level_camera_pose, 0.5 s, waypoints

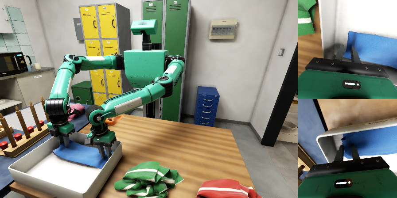R -423 471 565, -8 100 2, 96 8 -28, 24. L -196 481 497, 10 99 -3, -96 10 28, 24. Base. Camera 516, 0 38 93, 100 0 0
R394618391492600502596508472024 L451620374510599497404510528024 B500500500

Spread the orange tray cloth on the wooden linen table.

R392618392485599504595516473024 L453620374517598494406518527024
